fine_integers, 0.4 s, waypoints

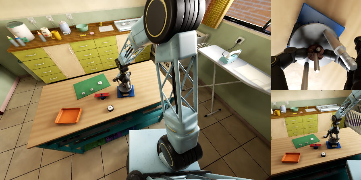R 599 276 90, 5 3 -100, 87 50 6, 32, tips 0 -29 158, 30 99 175, 0 25 159, -30 99 175. Camera 15 201 783, 61 -2 -79, -4 -100 0
59935,27635,9034,15599,26924,834,3165,0,-2947,15770,3034,9889,17509,0,2549,15945,-3034,9901,17509

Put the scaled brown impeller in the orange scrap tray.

59916,27596,19998,15598,26919,840,1697,0,-1645,15182,3034,9871,17520,0,505,14936,-3034,9886,17519
